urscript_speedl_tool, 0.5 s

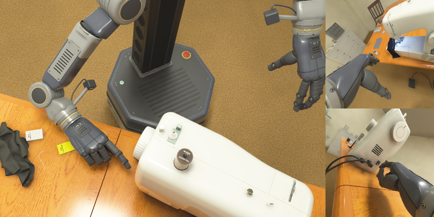R -33 868 271, 47 76 -45, 54 -65 -53, 0, tips 33 78 94, 29 110 121, 6 40 64, -10 38 59, -22 37 55. L 374 664 406, -7 100 -5, -43 2 90, 96, tips 15 12 123, 21 -106 124, 4 -106 125, -13 -107 122, -28 -104 102. Camera 889, 11 89 44, 99 -12 0

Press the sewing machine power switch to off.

speedl(in_tool([0.016, 0.030, 0.030, 0.00, 0.00, 0.00]), a=5) # right
rq_move(255) # right
set_thumb([0.000, 0.000, 0.000]) # right
set_index([0.000, 0.000, 0.000]) # right
set_middle([0.000, 0.000, 0.000]) # right
set_ring([0.000, 0.000, 0.000]) # right
set_little([0.000, 0.000, 0.000]) # right
speedl(in_tool([0.000, 0.000, 0.000, 0.00, 0.00, 0.00]), a=5) # left
rq_move(0) # left
set_thumb([0.000, 0.000, 0.000]) # left
set_index([0.000, 0.000, 0.000]) # left
set_middle([0.000, 0.000, 0.000]) # left
set_ring([0.000, 0.000, 0.000]) # left
set_little([0.000, 0.000, 0.000]) # left
